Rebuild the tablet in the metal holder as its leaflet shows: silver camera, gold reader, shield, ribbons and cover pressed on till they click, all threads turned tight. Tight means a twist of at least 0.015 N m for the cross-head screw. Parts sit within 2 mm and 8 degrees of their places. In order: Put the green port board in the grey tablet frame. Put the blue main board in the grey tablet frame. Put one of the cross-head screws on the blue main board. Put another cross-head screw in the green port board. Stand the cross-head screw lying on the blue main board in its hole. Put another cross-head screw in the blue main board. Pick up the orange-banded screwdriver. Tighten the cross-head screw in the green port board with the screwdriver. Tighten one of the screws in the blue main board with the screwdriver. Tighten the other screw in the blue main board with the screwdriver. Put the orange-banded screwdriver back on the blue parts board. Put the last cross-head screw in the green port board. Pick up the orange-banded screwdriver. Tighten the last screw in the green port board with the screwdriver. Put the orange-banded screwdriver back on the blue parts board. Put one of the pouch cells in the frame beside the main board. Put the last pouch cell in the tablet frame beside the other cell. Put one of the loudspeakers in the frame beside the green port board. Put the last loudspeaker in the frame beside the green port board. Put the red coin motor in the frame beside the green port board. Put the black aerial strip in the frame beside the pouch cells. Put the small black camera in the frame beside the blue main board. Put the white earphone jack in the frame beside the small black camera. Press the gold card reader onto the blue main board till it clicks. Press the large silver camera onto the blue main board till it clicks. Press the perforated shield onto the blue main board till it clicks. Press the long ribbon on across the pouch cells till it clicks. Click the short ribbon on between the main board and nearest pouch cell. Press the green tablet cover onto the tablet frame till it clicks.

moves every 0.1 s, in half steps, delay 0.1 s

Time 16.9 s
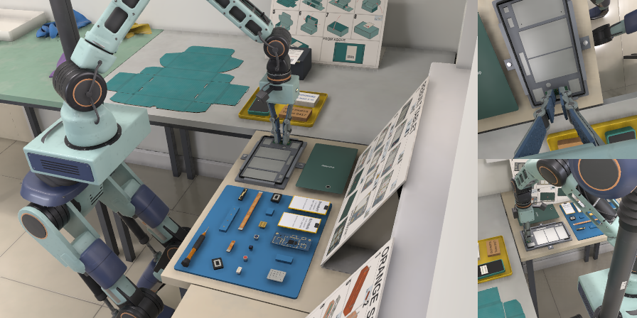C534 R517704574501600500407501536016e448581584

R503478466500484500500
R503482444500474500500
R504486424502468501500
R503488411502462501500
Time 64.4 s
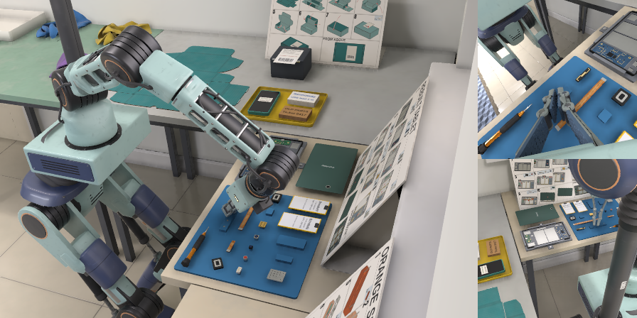C534 R481704496461577551579500561004e443601490

hold
R500504500
hold
hold
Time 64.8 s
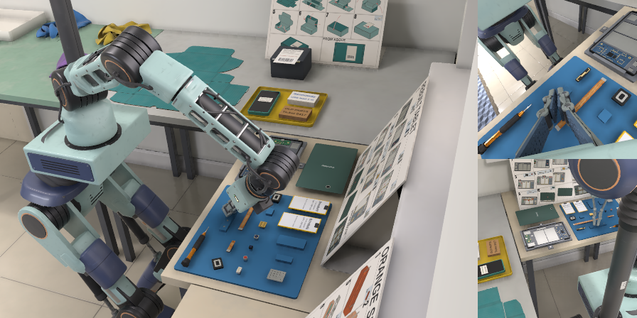C534 R481704496461577551579500561004e443602490

hold
hold
hold
R500502500
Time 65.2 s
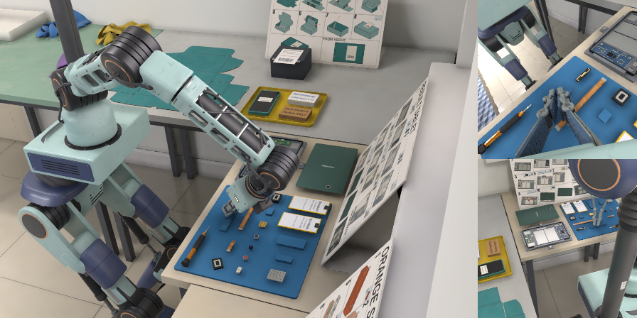C534 R481704496461577551579500561004e443602490

hold
hold
R500500500
R500498500
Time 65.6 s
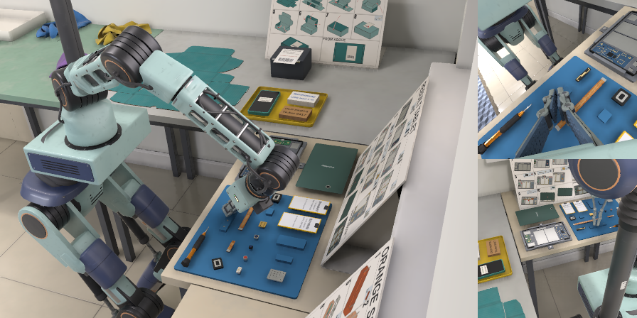C534 R481704496461577551579500561004e443601490

R500496500
R500494500
R500492500
hold
